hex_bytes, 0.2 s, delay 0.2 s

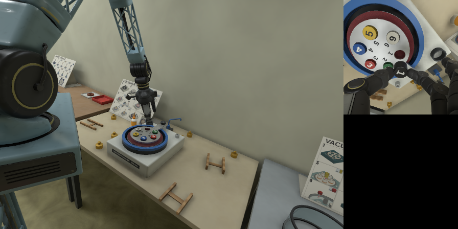R -75 427 874, 23 97 6, -10 -4 99, 25, tips 0 -25 175, 30 95 176, 0 23 177, -30 95 177. Base. Camera 630, 5 41 91, 99 -13 0

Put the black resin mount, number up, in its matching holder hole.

800800800800800800EEC800800800800800800800800800800800800800800800
